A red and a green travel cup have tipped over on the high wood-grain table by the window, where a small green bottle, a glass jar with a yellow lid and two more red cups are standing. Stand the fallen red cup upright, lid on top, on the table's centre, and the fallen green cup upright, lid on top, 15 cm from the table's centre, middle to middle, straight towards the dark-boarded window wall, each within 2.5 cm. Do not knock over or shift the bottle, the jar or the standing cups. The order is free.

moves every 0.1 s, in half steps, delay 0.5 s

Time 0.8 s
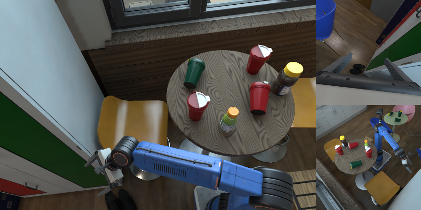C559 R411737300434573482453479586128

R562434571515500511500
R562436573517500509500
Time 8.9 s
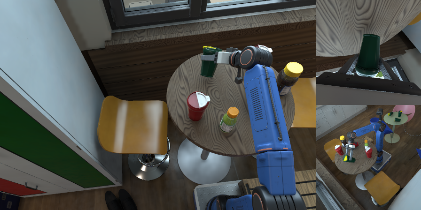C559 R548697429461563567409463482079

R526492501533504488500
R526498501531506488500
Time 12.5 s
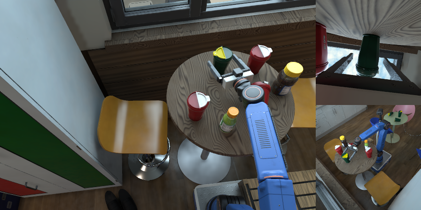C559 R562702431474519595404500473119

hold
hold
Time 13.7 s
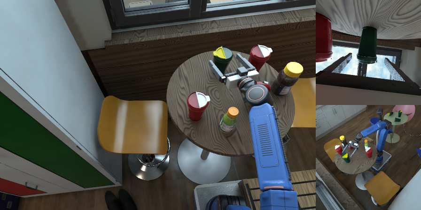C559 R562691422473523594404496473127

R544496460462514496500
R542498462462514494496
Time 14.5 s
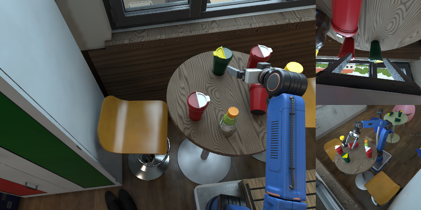C559 R579685401490565576401491494127

R528516468464516494500
R526520469464516494500
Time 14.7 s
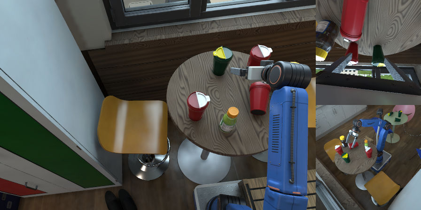C559 R583685398495574567400493501117

R525528475464512496500
R521532477468510496500
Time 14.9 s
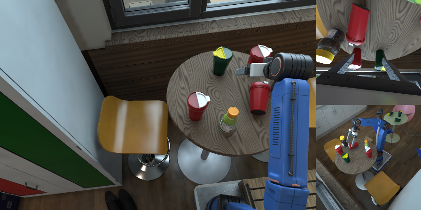C559 R586685394500582557400495507110

R517532485474508497500
R511524489480506499497
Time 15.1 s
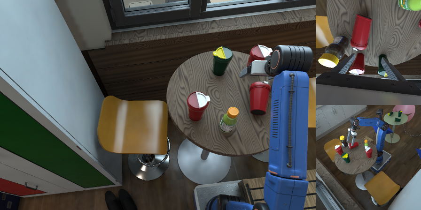C559 R589687391505589546401499513104

R508514494488504499497
R502504496494500500497
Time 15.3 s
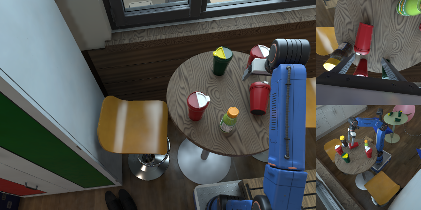C559 R592689388509594534402503519104

R502498498
R502496500500500500500
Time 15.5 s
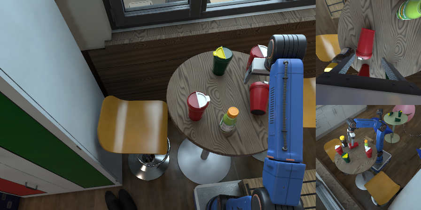C559 R594693386512597523403507522104

hold
hold
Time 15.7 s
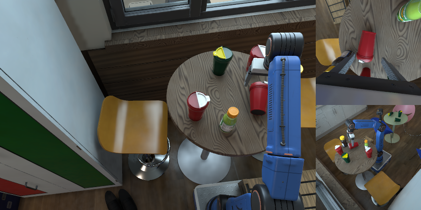C559 R595696385512598517403508524104

R504498500
hold
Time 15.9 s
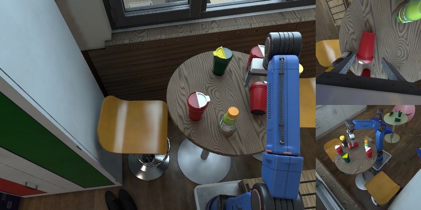C559 R595696385512598516403509523101

hold
hold
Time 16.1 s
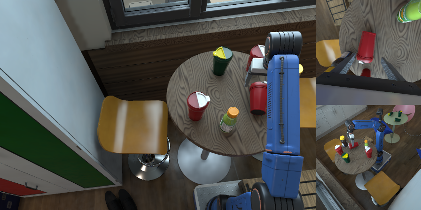C559 R595696385513598516403509524101

hold
hold
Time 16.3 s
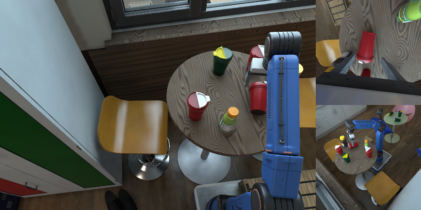C559 R595696385513598516403509524101

R504498498
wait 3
R508508492492502500500
R513522485484506499500
R517548485476508499500
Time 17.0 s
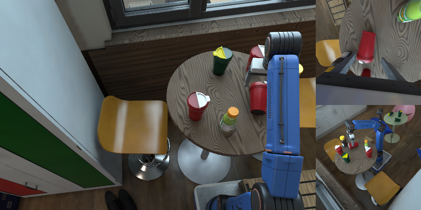C559 R595696385513598516403509524101

R517568487474508499500
R516574493474508499500
R512562497478506499500
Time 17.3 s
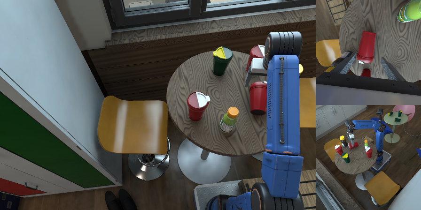C559 R595696385513598516403509524101

R510542497482504501500
R506524496486502503500
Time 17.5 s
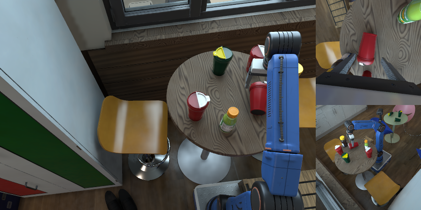C559 R597700384514599508404511526101

R504510496490502503500
hold
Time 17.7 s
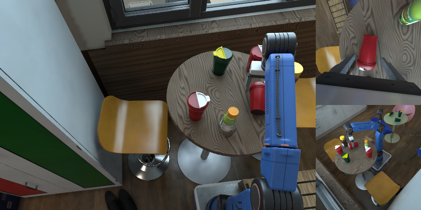C559 R598706383514599500405513527101

R502496498500500500500
R502496498502500500460
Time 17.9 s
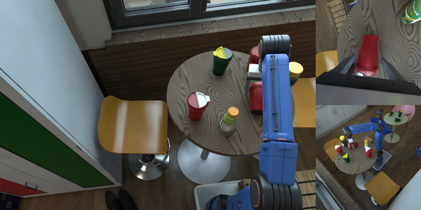C559 R599713383514599492405516528101

R502496498500500500460
R504496498500500500460
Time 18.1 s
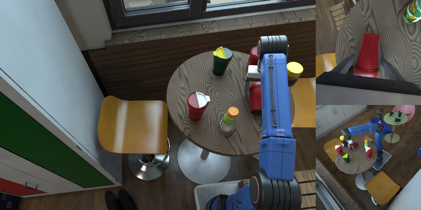C559 R599716382513598487405516528101

hold
R502498498500500500460
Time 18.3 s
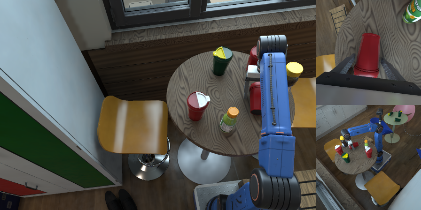C559 R599717382513598484405517528101

R502498498500500500490
R502498498500500500490
